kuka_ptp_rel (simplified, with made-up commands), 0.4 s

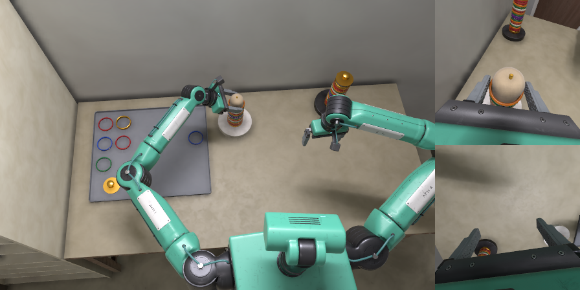R joints 121 52 -95 119 -63 98 -111, 451 -218 1071, 0 0 -100, 0 100 0, 110. L joints 81 31 -76 77 119 -56 129, 717 31 947, 8 -81 -58, -100 -10 0, 66. Torso joints 526. Base. Camera -56 220 2281, 41 -6 -91, -15 -99 0

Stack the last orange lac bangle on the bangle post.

L: PTP_REL {A1 -1.00, A2 0.04, A3 0.04, A4 -0.04, A5 -0.21, A6 0.37, A7 -0.70}
L: GRIP(84.0)
